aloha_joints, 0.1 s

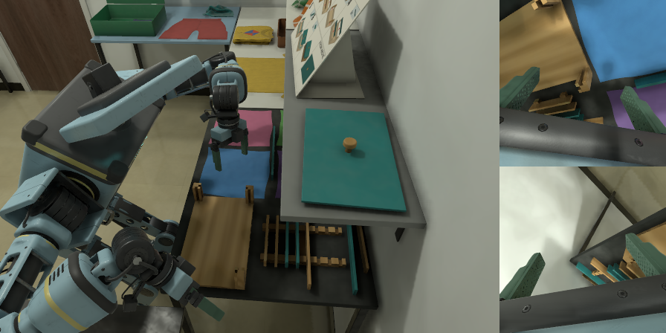R joints 152 87 -99 131 79 -81 -11, 468 -395 187, 56 -4 -83, -68 54 -49, 110. L joints 132 34 -79 115 -79 91 -130, 445 82 169, 5 -18 -98, 55 83 -12, 110. Torso joints 307. Base. Camera 631 -701 910, -12 71 -70, 99 14 -3
[2.295, 0.592, -1.373, 2.008, -1.375, 1.582, -2.274, 1.00, 2.650, 1.510, -1.719, 2.292, 1.375, -1.417, -0.194, 1.00, 0.307, 0.000, 0.000, 0.000]

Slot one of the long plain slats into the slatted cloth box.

[2.291, 0.619, -1.373, 2.034, -1.372, 1.552, -2.337, 1.00, 2.644, 1.549, -1.714, 2.320, 1.349, -1.348, -0.302, 1.00, 0.308, 0.000, 0.000, 0.000]
